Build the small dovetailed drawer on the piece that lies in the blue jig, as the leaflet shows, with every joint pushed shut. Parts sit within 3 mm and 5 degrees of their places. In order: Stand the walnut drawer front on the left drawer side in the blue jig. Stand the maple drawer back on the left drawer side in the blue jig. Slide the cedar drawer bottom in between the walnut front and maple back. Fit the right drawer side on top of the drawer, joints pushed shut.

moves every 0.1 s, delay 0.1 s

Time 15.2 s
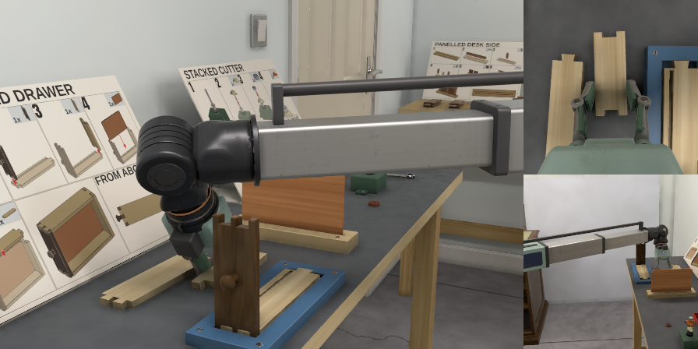C514 R487582458523582552591500459051e499534430

R507462500486500507500
R510457500482501509500
R512458500479501510500
R515464500477501511500
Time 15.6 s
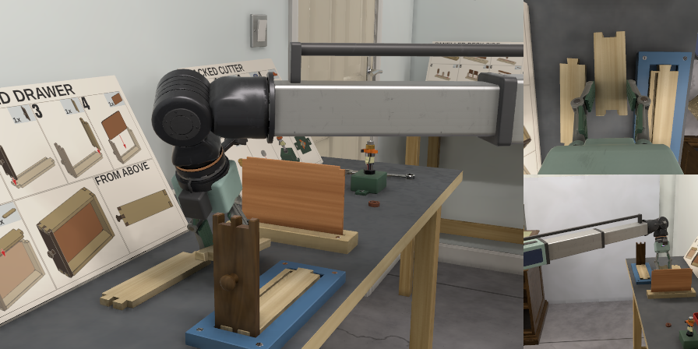C514 R489571458517590539591501459051e503523435

R516472499476501511500
R517478500476501511500
R518483500477501511500
R519485501477500511500
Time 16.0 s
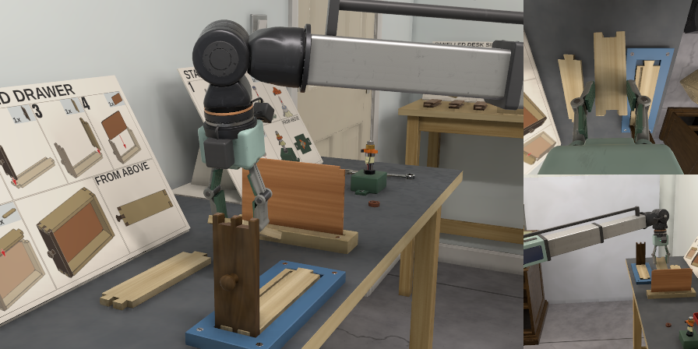C514 R494562457506599515591501458051e514509447

R519487500477500512500
R520488500476501512500
R519488500476501512500
R519487501476501511500
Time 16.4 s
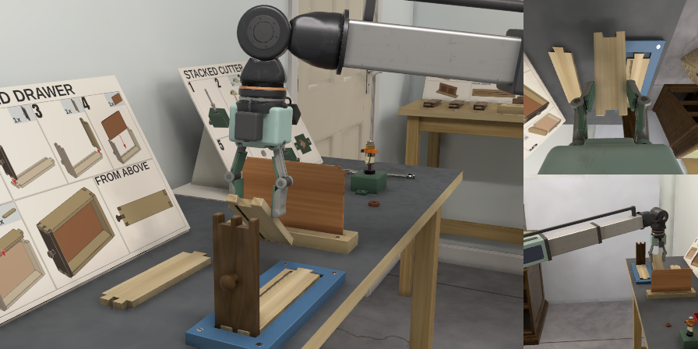C514 R500558458493599489590502457051e527505460

R519487501477501511500
R519487500477500511500
R519488500477501511500
R519488500476500511500
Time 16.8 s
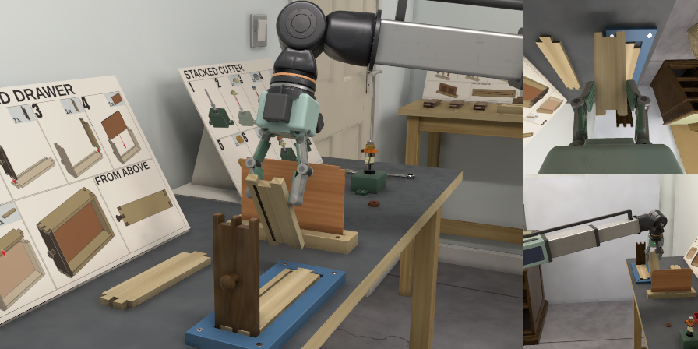C514 R506554458481592465590501456051e540505472

R519490501476501511500
R519491501476501512500
R518495501477501512500
R517499501478501511500
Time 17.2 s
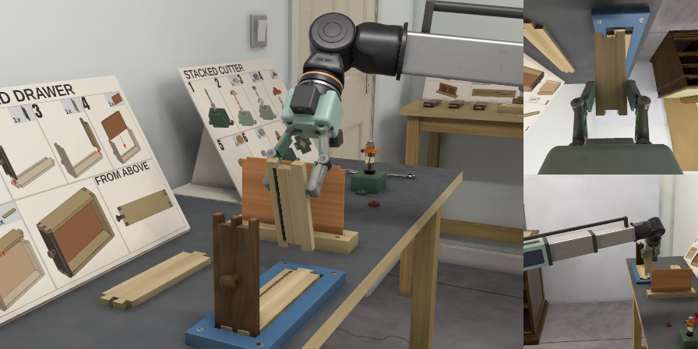C514 R512551458470577443589501455051e552509483

R514502501481500509500
R511504501484500507500
R507504500490500505500
hold
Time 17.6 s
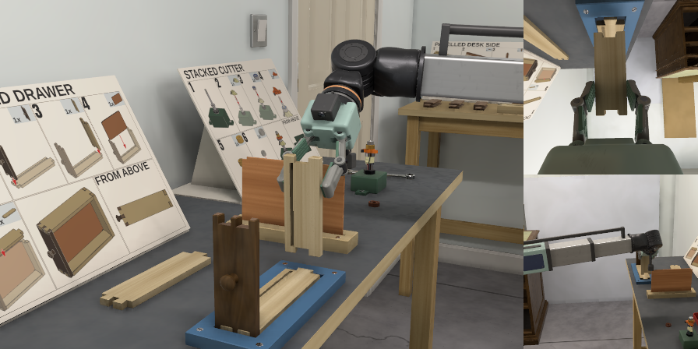C514 R517552458463560429589500454051e561518491

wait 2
R500500500
hold
R500503500
R500508501
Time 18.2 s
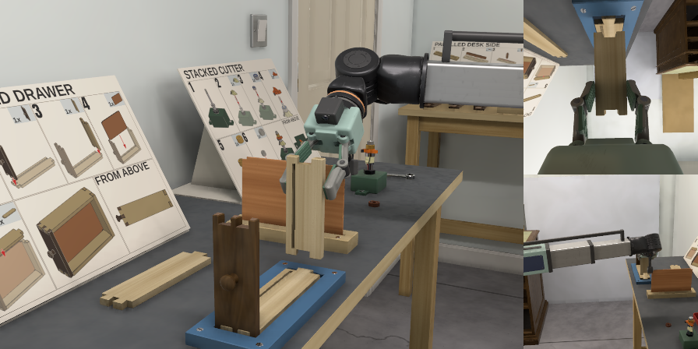C514 R517552458462557427589501454051e563520492

R500512501
R500513501
R500512500
R500509500
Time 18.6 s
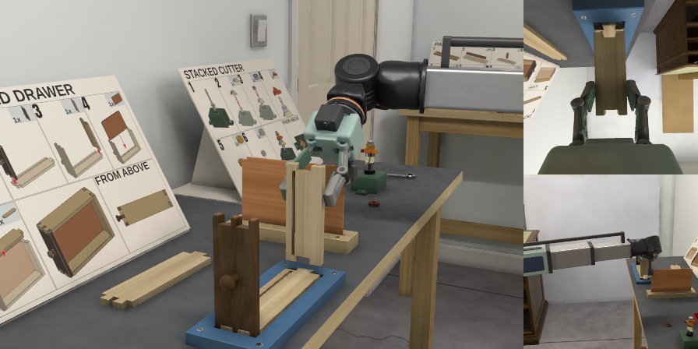C514 R517555458462557427589501454051e563523492

R500508500
R500508500
R500509500
R500510500
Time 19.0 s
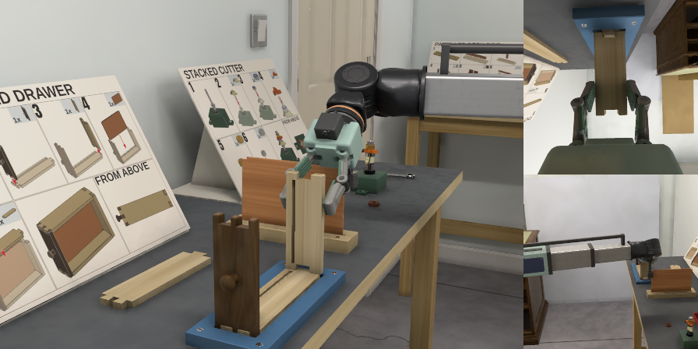C514 R517558458462557427589501454051e563526492

R500508500
hold
hold
hold
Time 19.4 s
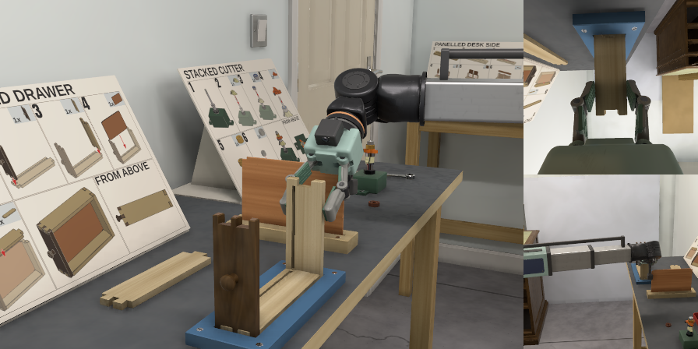C514 R517560458462557427589501454051e563527493

R500502500500500499521
R500501500
R500500500
hold
hold
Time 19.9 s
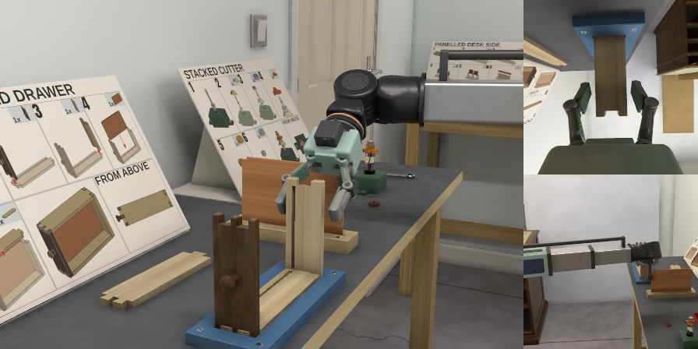C514 R517560458462557427589500454072e563528493

hold
hold
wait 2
R501494504503497501500
R502487508505493502500
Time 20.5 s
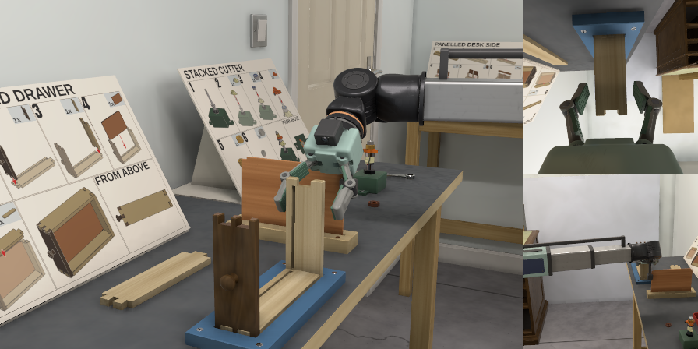C514 R517560458462557427589500454072e563527493

R503480515509488503500
R504477519511484504500
R503477522513482504500
R502480522513481504500
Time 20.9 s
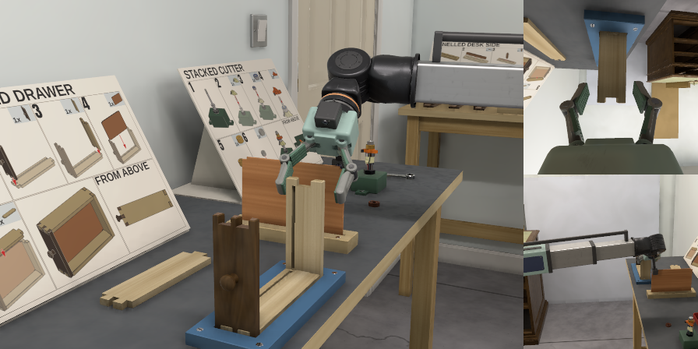C514 R518554463469563428594507466072e560520495

R501483522514480504500
R499487522514480505500
R498490522514480505500
R498492522514480505500
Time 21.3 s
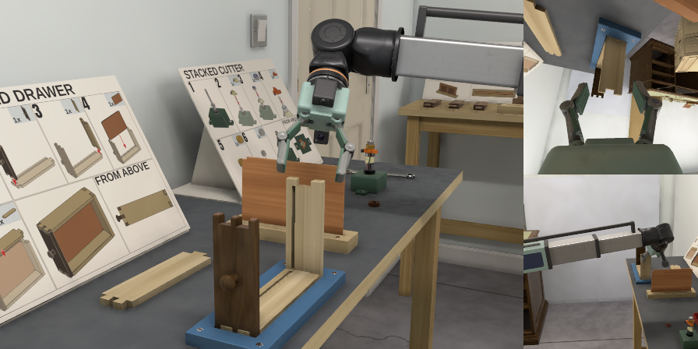C514 R518548471482573434598517492072e552509500

R497494521514480504500
R497495521514480504460
R497495521514480504460
R497495521514480505460
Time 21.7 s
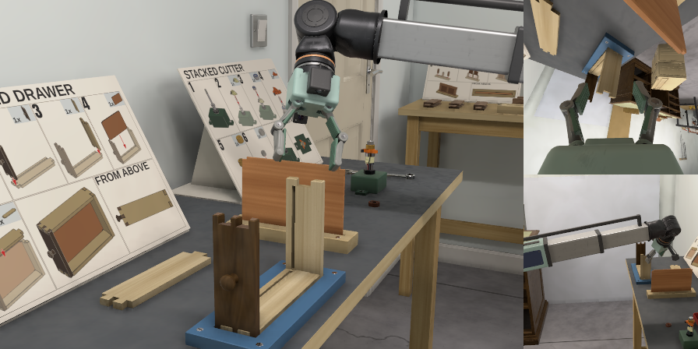C514 R518546477491581442597520513072e547504502

R497495522514480505460
R497495522514480505475
R497495522514480505500
R497495521514481504500
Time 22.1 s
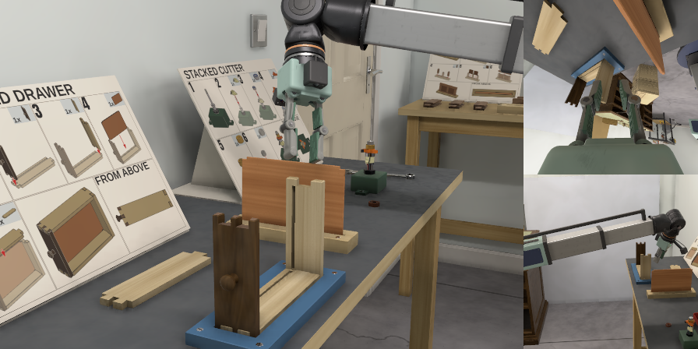C514 R517545484498589454590522537030e542499502

R496495521514481504500
R496495521514481504500
R496496521514480505500
R497497521514480505500
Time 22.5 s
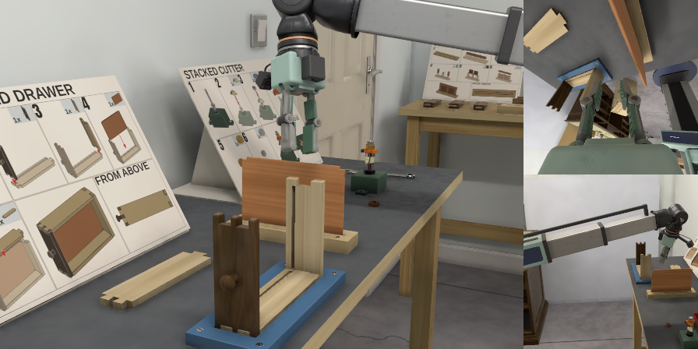C514 R516543490502595468579519558030e539494502

R497499521514480505500
R496501521515480505500
R496505521515480505500
R497508519514481505500
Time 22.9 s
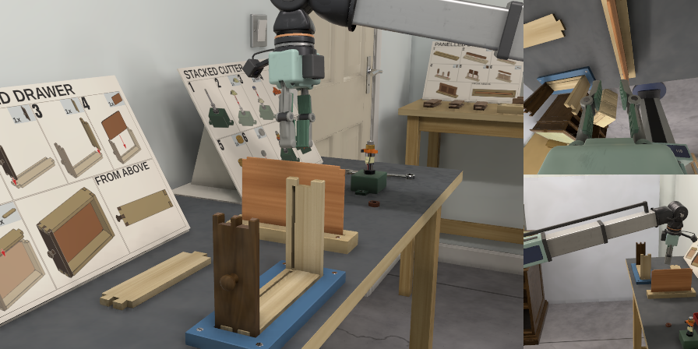C514 R514543497502599483563512577030e537492500

R498510517512484504500
R499510513509487503500
R499507508506492502500
hold
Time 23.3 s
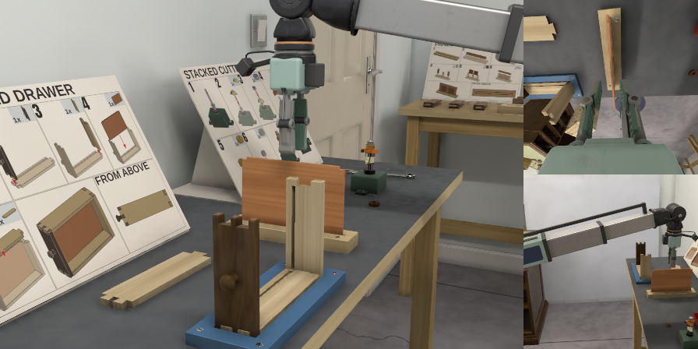C514 R514546502499600495548504588030e538493498

hold
hold
hold
R499511500
R498522499
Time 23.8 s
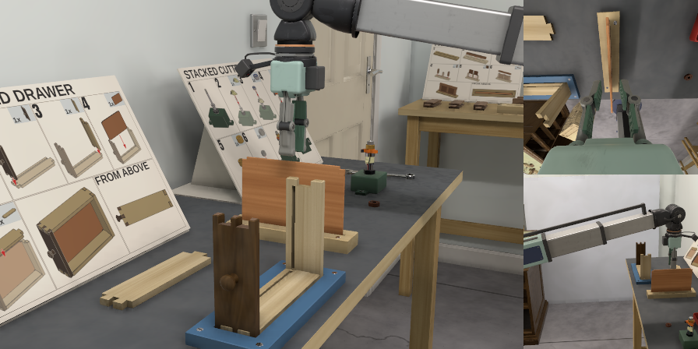C514 R514547503499600497546503589030e538494497

R498530499500499500500
R499532499
R500527499
R500521499
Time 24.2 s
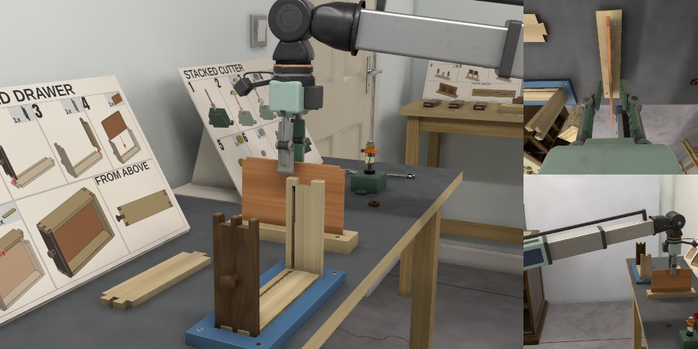C514 R513556502499600497545503589030e538503497

R500513499
hold
R500502500
R500501500500500500470
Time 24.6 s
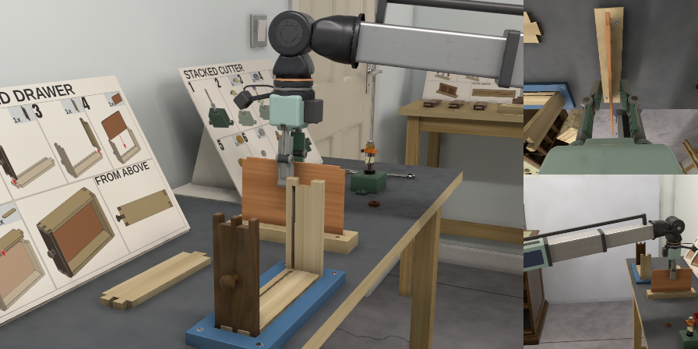C514 R513560502499600497545503589030e538505497

hold
hold
hold
hold
hold
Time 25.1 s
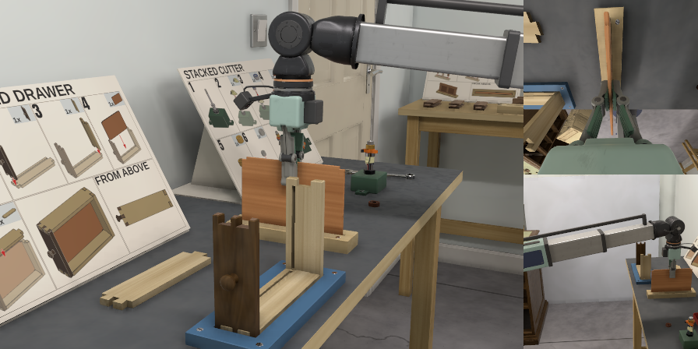C514 R513560502499600497545503589003e538506497

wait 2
R500488501
R500475500501499500500
R500457498501493500500
R499447493501485500500
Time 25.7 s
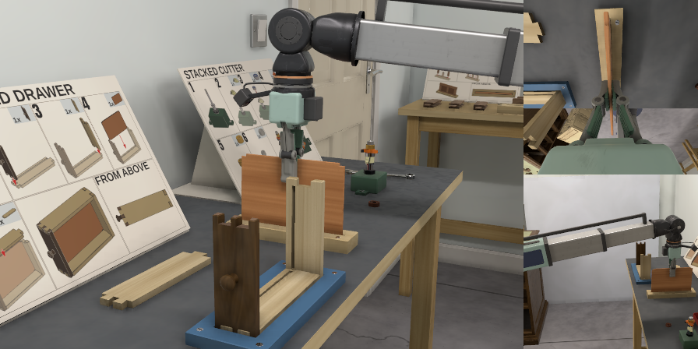C514 R513557502499600497545503589003e538503497

R498446486500479500500
R497449480500476500500
R495457473500476500500
R494464468500476500500
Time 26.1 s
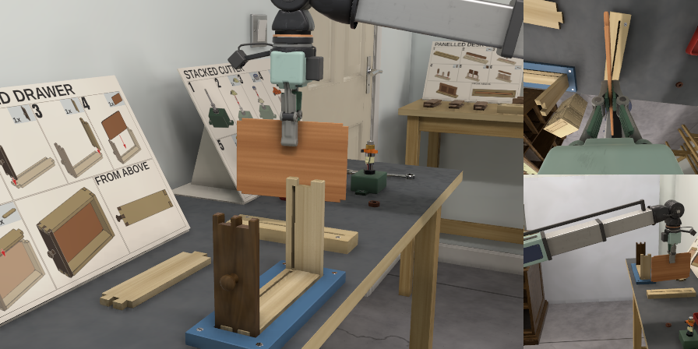C514 R513541499499600498528502596003e537489494

R493470464500476500500
R493475461500475500500
R493477458501475500500
R493479457501475500500
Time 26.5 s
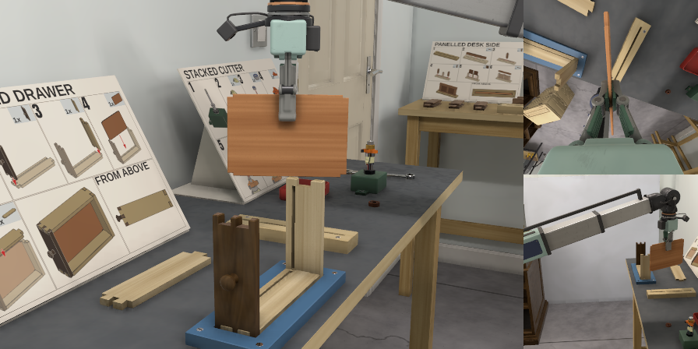C514 R511530488499600498501502600003e535479485

R492480456500475500500
R492481456500475500500
R492480457500475500500
R492480456500476500500
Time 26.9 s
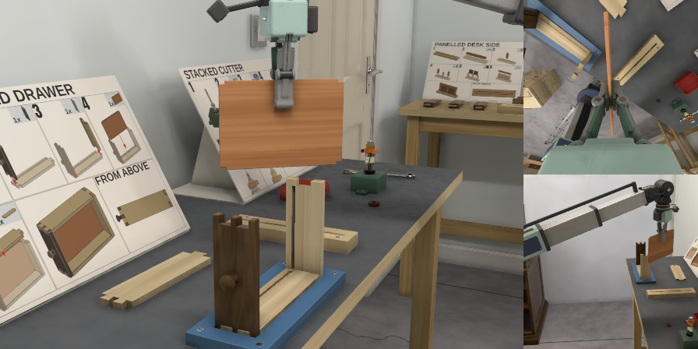C514 R508524475500600498474501596003e532473472

R492480456500476500500
R492481456500476500500
R492481457500475500500
R492483457500475500500
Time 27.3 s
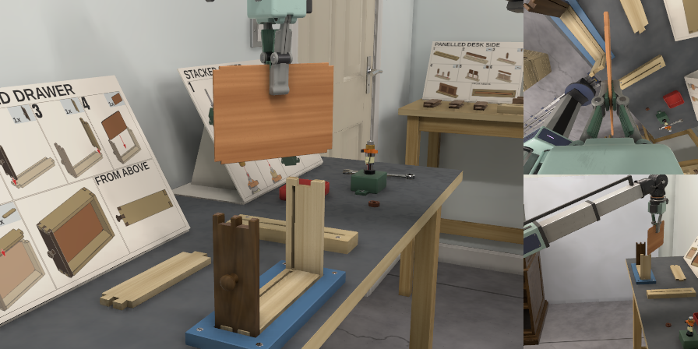C514 R506517461500600499449501586003e529468460

R492487458500475500500
R493494458500476500500
R493503460500476500500
R493511463500476500500
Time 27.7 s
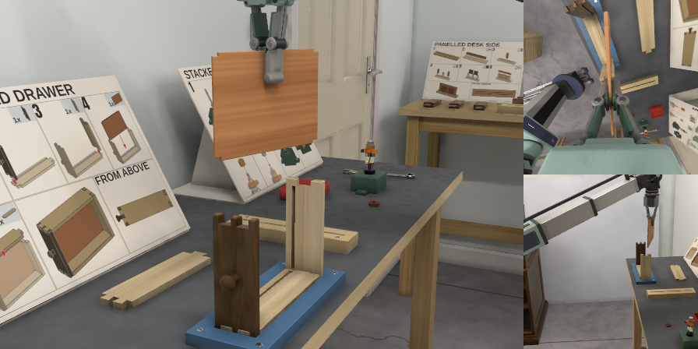C514 R503513447501600499428501569003e527464447

R494517470500479500500
R496519477500484500500
R498515486500490501500
hold
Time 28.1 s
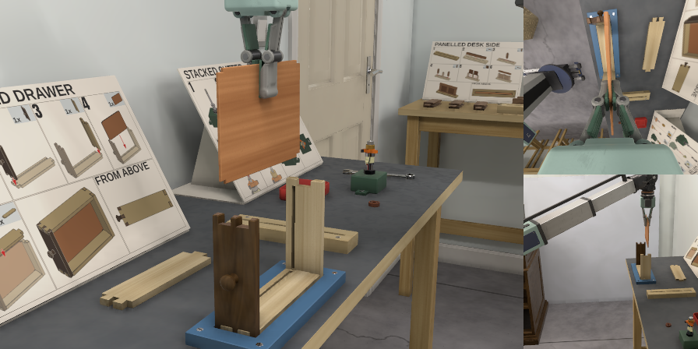C514 R501517437501600500413501550003e525467438

hold
hold
hold
R500506500
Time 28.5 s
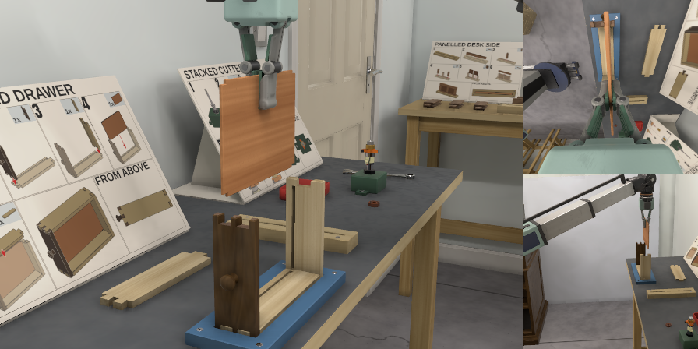C514 R501519435500600500411500546003e525469436

R500512500
R500516500
R500516500
R500513501
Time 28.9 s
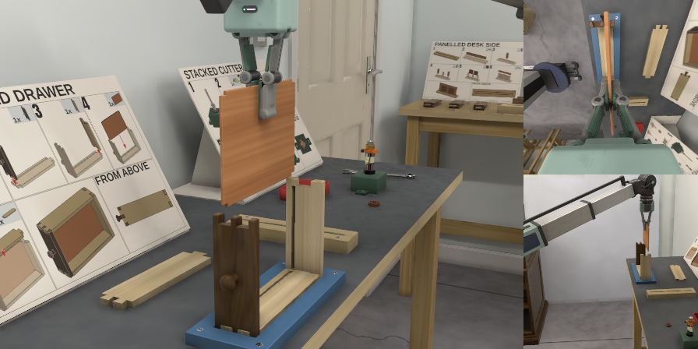C514 R501523435500600500411500546003e525472436

R500510501
R500507502
R501505502
R502503503
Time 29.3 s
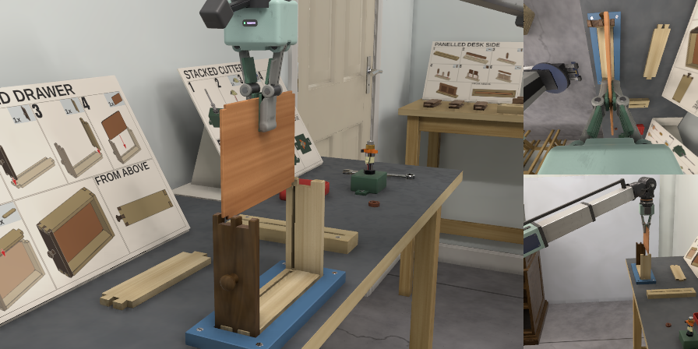C514 R501526435500600500411500546003e525475437

R502502503
R501503503
R501504502
R500505500
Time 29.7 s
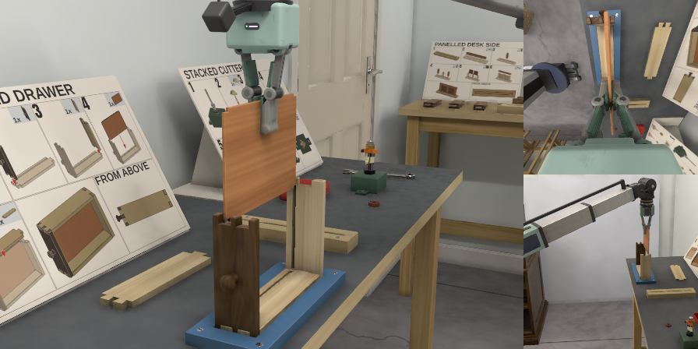C514 R502527436500600500411500546003e526476437

R500505500
R500504499
hold
hold
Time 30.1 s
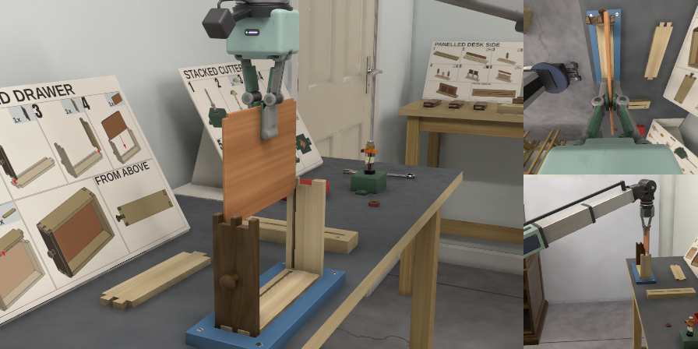C514 R502529436500600500411500546003e526478437

hold
R500505500501500499500
R500511500
R500519500
R500524500
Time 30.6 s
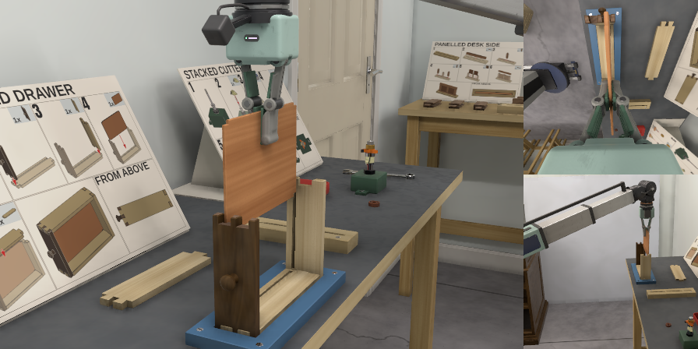C514 R502531436501600500411501546003e526479437

R500527500
R500528500
R500525500
R500520500
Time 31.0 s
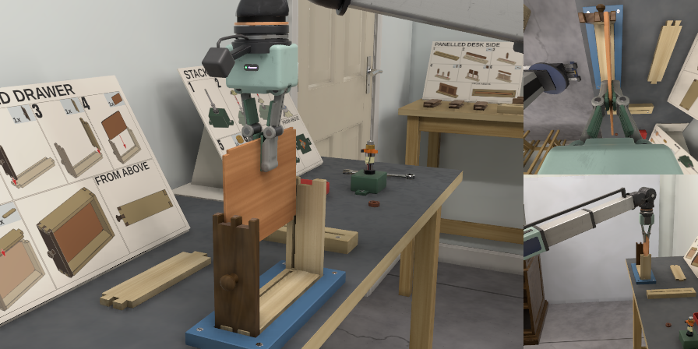C514 R502539436501600500411501546003e526486437

R500513500
hold
hold
hold
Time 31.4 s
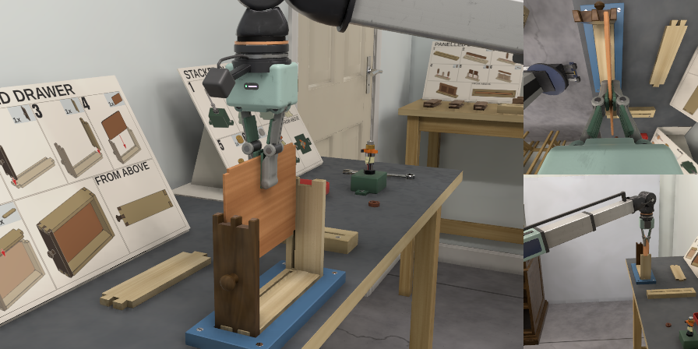C514 R502543436501600500411501546003e526491437

R500500500
hold
R500504500
R500509499500500501500
R500517499
R500523499
R500526500
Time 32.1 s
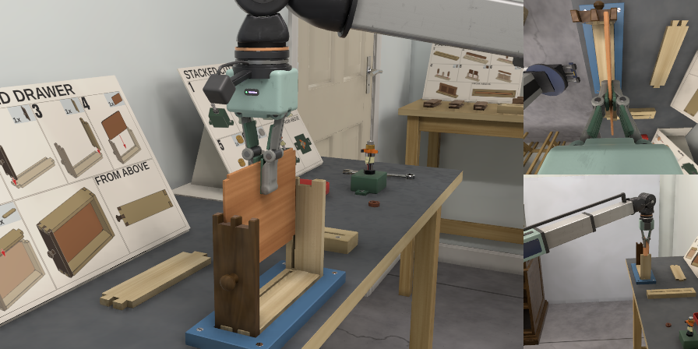C514 R502546436500600500411500546003e526493437

R500526500
R500522500
R500516500
R500511500
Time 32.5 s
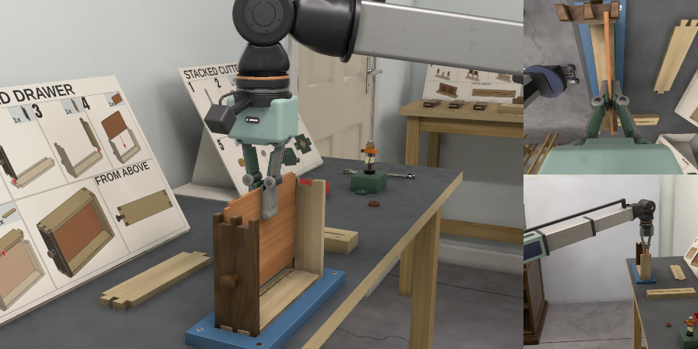C514 R502554436500600500411500546003e526500437

R500509500
R500507500
R500507500
R500505500
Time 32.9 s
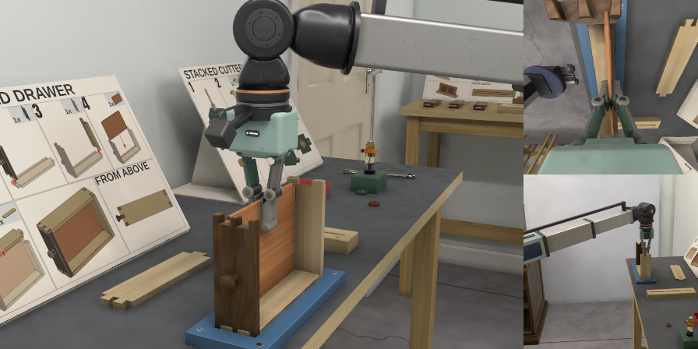C514 R501557436500600500411500546003e526503437

hold
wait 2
R500503500500500499520
R500501500
hold
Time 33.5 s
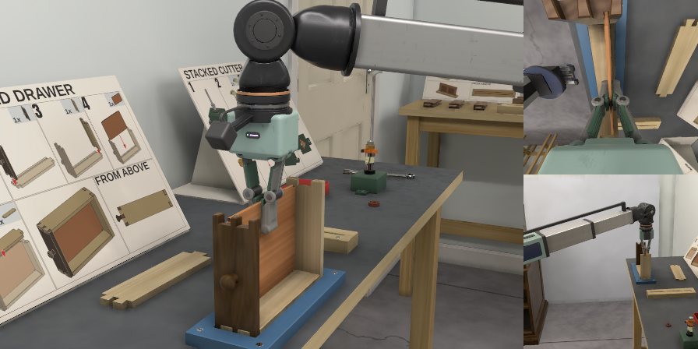C514 R502557436500600500411500546003e526504437

R500500500500500500500
hold
hold
hold
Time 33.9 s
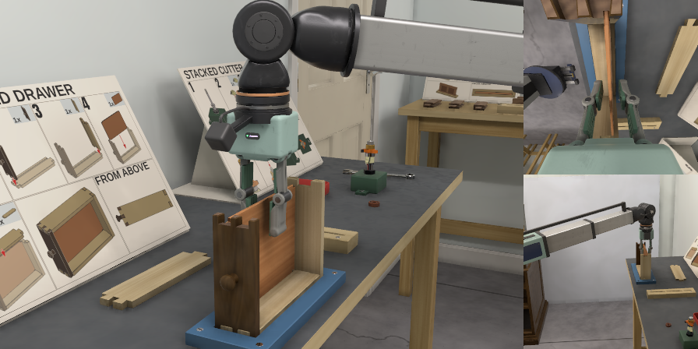C514 R502558436500600500411500546026e526504437

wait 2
R500488501
R499475501
R494457504
R487451508
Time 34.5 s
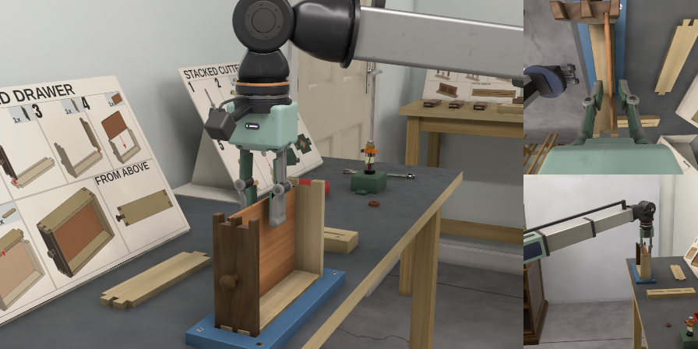C514 R501553436500600500411500546026e526501437

R475471515500501500500
R465501521500502500540
R459529525500502500540
R456544527500501500540
